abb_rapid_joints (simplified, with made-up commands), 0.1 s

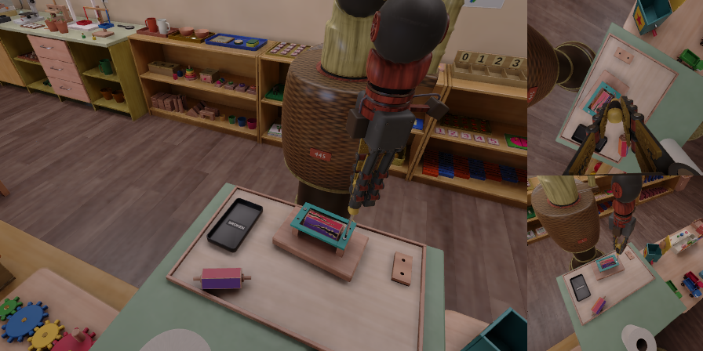R joints -20 2 39 111 0 27 75, 424 143 938, 0 0 -100, 82 57 0, 24. Torso joints 272. Camera 853 170 1312, -67 -36 -65, -47 88 0
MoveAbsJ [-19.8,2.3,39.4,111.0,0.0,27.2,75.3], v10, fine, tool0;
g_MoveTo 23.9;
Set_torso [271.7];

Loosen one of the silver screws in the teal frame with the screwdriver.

MoveAbsJ [-19.9,2.7,39.6,110.7,0.0,26.9,105.8], v20, fine, tool0;
g_MoveTo 15.2;
